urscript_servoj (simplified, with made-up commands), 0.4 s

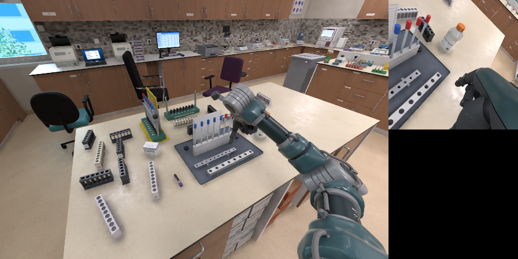R joints 41 64 -20 105 37 -116 83, 492 -457 258, 3 5 -100, 25 -97 -4, 68, tips 15 -9 124, 16 104 124, 6 44 80, -10 39 77, -21 38 75. Torso joints 899. Base. Head -29 35. Camera 130 -48 657, 71 -39 -58, -48 -88 0
servoj([0.7204, 1.1219, -0.3507, 1.8339, 0.6407, -2.0284, 1.4544])
rq_move(75)
set_thumb([0.015, -0.009, 0.124])
set_index([0.016, 0.104, 0.124])
set_middle([0.006, 0.044, 0.080])
set_ring([-0.010, 0.039, 0.077])
set_little([-0.021, 0.038, 0.075])
set_torso([0.899])
set_base([0.000, 0.000, 0.0000])
set_head([-0.4988, 0.6190])

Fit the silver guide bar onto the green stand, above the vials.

servoj([0.7212, 1.1272, -0.3580, 1.8310, 0.6490, -2.0081, 1.4415])
rq_move(79)
set_thumb([0.015, -0.008, 0.124])
set_index([0.016, 0.096, 0.125])
set_middle([0.006, 0.044, 0.075])
set_ring([-0.010, 0.040, 0.067])
set_little([-0.021, 0.039, 0.060])
set_base([0.000, 0.000, -0.0001])
set_head([-0.4968, 0.6172])
